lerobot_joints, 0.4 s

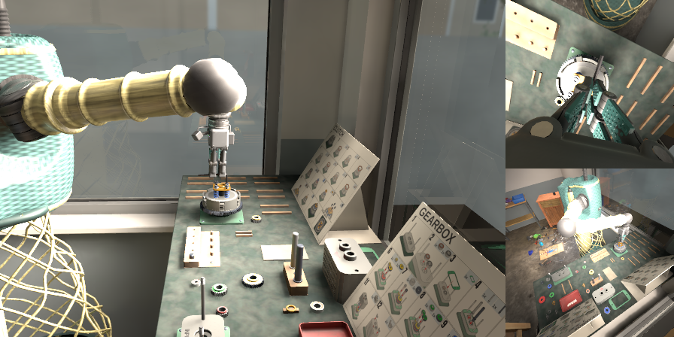R joints 114 58 61 126 -84 -77 -95, 581 -249 148, -4 -1 -100, 36 93 -2, 4. Torso joints 693. Base. Camera -69 -1436 640, 52 79 -33, 84 -54 3
{"j1.pos": 113.8, "j2.pos": 58.5, "j3.pos": 60.6, "j4.pos": 126.0, "j5.pos": -83.5, "j6.pos": -77.3, "j7.pos": -95.4, "grip.pos": 3, "t1.pos": 692.8, "forward.pos": 0.0, "left.pos": 0.0, "turn_left.pos": 0.0}

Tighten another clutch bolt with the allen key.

{"j1.pos": 114.2, "j2.pos": 57.3, "j3.pos": 60.0, "j4.pos": 125.2, "j5.pos": -82.6, "j6.pos": -76.0, "j7.pos": -79.4, "grip.pos": 0, "t1.pos": 692.6, "forward.pos": 0.0, "left.pos": 0.0, "turn_left.pos": 0.0}
